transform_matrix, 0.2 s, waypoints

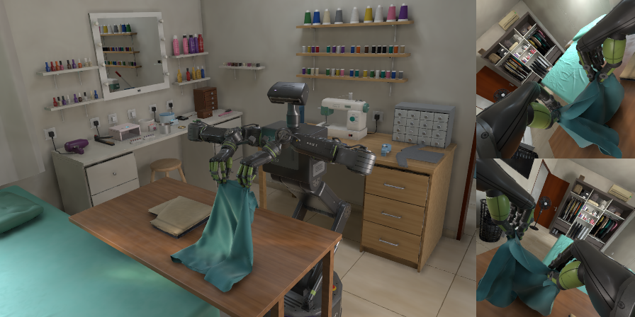R 524 10 1060, 37 29 -88, 90 14 42, 1, tips 17 36 124, 23 52 126, 4 54 124, -12 44 120, -27 49 110. L 533 134 1081, 33 -6 -94, -86 40 -33, 0, tips 13 -43 123, 23 -52 126, 4 -59 124, -13 -49 122, -27 -51 109. Base. Camera 1486 990 1644, -69 -64 -34, -67 74 -5
right matrix: -0.249 0.896 0.369 0.524 0.945 0.141 0.295 0.010 0.212 0.422 -0.882 1.060; gripper: 0.001; thumb: 0.017 0.036 0.124; index: 0.023 0.052 0.126; middle: 0.004 0.054 0.124; ring: -0.012 0.044 0.120; little: -0.027 0.049 0.110
left matrix: -0.400 -0.855 0.330 0.533 -0.913 0.403 -0.063 0.134 -0.079 -0.327 -0.942 1.081; gripper: 0.000; thumb: 0.013 -0.043 0.123; index: 0.023 -0.052 0.126; middle: 0.004 -0.059 0.124; ring: -0.013 -0.049 0.122; little: -0.027 -0.051 0.109
base: 0.000 0.000 0.000

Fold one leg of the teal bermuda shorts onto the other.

right matrix: -0.249 0.896 0.369 0.524 0.945 0.141 0.295 0.010 0.212 0.422 -0.882 1.061; gripper: 0.000; thumb: 0.019 0.064 0.111; index: 0.019 0.032 0.117; middle: 0.004 0.049 0.121; ring: -0.012 0.043 0.120; little: -0.027 0.050 0.110
left matrix: -0.399 -0.855 0.331 0.533 -0.913 0.402 -0.063 0.135 -0.080 -0.327 -0.942 1.081; thumb: 0.018 -0.067 0.112; index: 0.019 -0.032 0.117; middle: 0.004 -0.056 0.122
